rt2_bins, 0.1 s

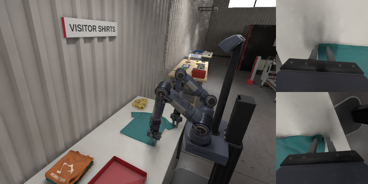R 297 -148 17, 0 0 -100, -91 41 0, 32. L 385 195 17, 0 0 -100, 100 -1 0, 28. Base. Camera 66 1127 889, 42 -82 -39, -88 -48 4

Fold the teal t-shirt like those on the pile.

0 128 128 127 127 127 128 193 128 128 127 128 128 128 190 128 128 128
